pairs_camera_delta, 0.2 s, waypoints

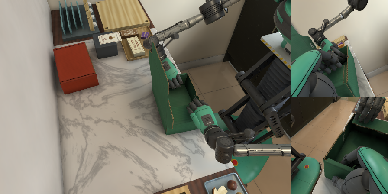R 154 -76 1011, 46 43 78, 29 76 -59, 3, tips 18 41 122, 20 60 124, 4 59 123, -12 60 120, -27 60 108. L 217 69 851, 0 7 100, 30 95 -7, 68, tips 15 -4 124, 21 -87 125, 4 -88 125, -12 -88 122, -28 -89 109. Base. Camera 779, 0 -62 -79

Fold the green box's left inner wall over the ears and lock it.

R: position x=+0 y=+4 z=+4 rotation rx=+0.4 ry=+0.4 rz=-0.5 grip=-3 thumb thumb_x=+1 thumb_y=+24 thumb_z=-12 index index_x=+0 index_y=-14 index_z=-6 middle middle_x=+1 middle_y=-5 middle_z=-2 ring ring_x=+0 ring_y=+0 ring_z=+0 little little_x=+0 little_y=+0 little_z=+0 | L: position x=-2 y=+8 z=+13 rotation rx=-9.3 ry=+5.9 rz=-2.3 grip=-23 thumb thumb_x=+1 thumb_y=-11 thumb_z=+0 index index_x=+0 index_y=+6 index_z=+0 middle middle_x=+0 middle_y=+5 middle_z=+0 ring ring_x=+0 ring_y=+5 ring_z=+0 little little_x=+0 little_y=+8 little_z=+0 | base forward=+0 left=+0 turn_left=+0.0
